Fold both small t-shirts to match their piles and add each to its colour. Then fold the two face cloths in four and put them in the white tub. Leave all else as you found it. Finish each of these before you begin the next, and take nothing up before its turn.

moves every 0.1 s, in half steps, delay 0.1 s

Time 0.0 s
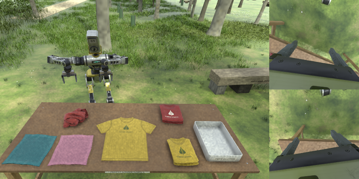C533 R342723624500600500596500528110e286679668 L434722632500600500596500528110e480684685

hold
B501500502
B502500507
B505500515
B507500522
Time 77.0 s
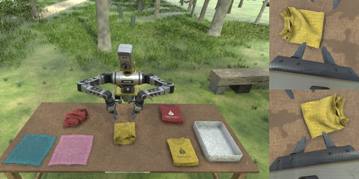C533 R474735509531595491501490401055e398689554 L508735510469594489496511599055e585690556

R496538499502504501500 L501536504501504496500
R494572498506508502500 L501572509503508497500
R492588498508508501500 L503590511503510497500
R492582498506508500500 L503584509503510497500
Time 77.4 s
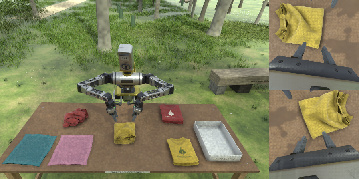C533 R473745508530595492497493400055e397695554 L508745512470595491500509600055e585696555

R494552498504506501500 L502550507
R498518499 L501518503
L500500500
hold
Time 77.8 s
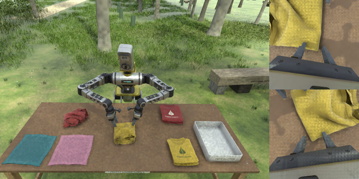C533 R473754508529595494494495400055e397698553 L508754513471596493504508600055e585699555

R500502500 L498502499
R503510499 L498510499
R505520497 L494518498
R507524498 L492522498
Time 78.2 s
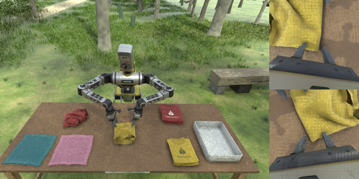C533 R473757508529595494494495400055e398699553 L507756513471596493503508600055e585700555

R508522501 L492522499
R506516500 L496516501
R504512499 L498510499
R503508499 L498506499
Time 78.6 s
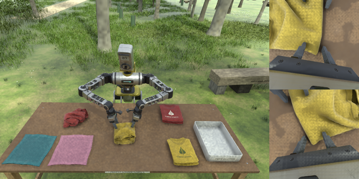C533 R474760508529595494494495400055e399701552 L506759513471596493504508600055e584701554

R503508499
R503508499 L500504500
R502508501 L500504500
L500504500
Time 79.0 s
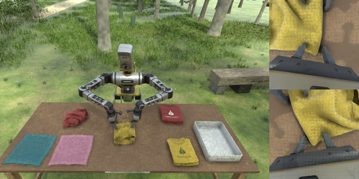C533 R475761508529595493494495400055e399701552 L506760513471596493503508600055e583702554

R500506500 L500504500
L498506499
R500508500500500500492 L498506499500500500492
R501508498 L499504497
